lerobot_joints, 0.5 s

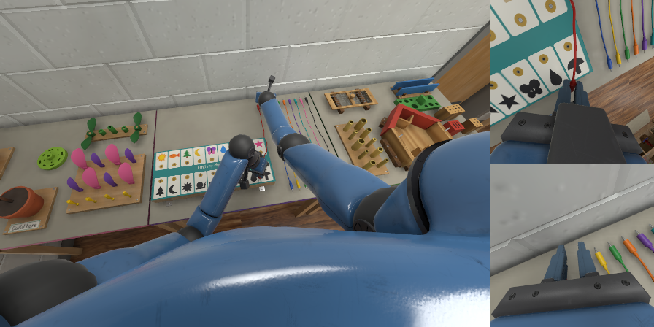R joints 1 43 37 -22 -30 -149, 829 -273 54, 76 -21 -61, -29 -96 -4, 23. L joints -43 12 109 14 -109 13, 373 -129 101, -1 -30 -95, -59 -77 25, 11. Torso joints 603. Base. Camera 93 -13 768, 45 -9 -89, -20 -98 0
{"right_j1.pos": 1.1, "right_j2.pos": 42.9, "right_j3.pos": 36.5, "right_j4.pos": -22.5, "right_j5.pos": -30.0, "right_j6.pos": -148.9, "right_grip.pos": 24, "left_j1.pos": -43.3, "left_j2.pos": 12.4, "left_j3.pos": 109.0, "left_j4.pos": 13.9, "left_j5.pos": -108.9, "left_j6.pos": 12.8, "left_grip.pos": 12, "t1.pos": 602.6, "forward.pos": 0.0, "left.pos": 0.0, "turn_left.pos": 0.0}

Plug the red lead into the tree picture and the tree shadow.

{"right_j1.pos": -1.9, "right_j2.pos": 32.1, "right_j3.pos": 49.9, "right_j4.pos": -27.7, "right_j5.pos": -25.6, "right_j6.pos": -147.7, "right_grip.pos": 24, "left_j1.pos": -46.2, "left_j2.pos": 4.3, "left_j3.pos": 120.6, "left_j4.pos": -6.8, "left_j5.pos": -101.5, "left_j6.pos": 15.3, "left_grip.pos": 0, "t1.pos": 602.7, "forward.pos": 0.1, "left.pos": 0.1, "turn_left.pos": 0.0}
